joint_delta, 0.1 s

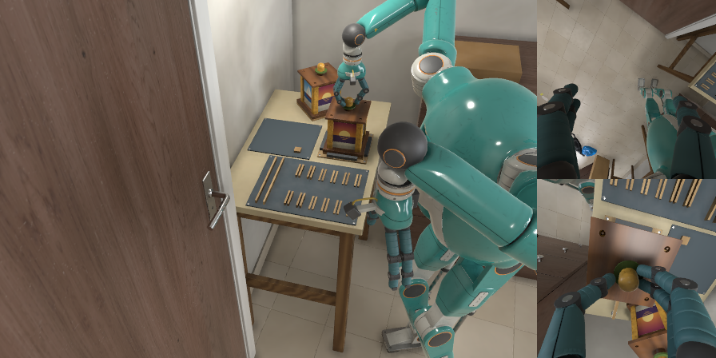R joints 83 141 -86 137 -75 70 -156, 199 -468 191, 0 0 -100, 98 -20 0, 29, tips 0 -24 146, 12 22 146, -12 23 147. L joints 110 90 -61 98 -65 115 -49, 398 351 417, 0 -1 -100, 0 -100 1, 126, tips 0 75 145, 12 -74 147, -12 -74 147. Torso joints 465. Base. Camera 671 896 1111, -10 -74 -66, -98 17 -5

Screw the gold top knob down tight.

R500500500500500500501491t500505500i500496501m500495500 B500500500
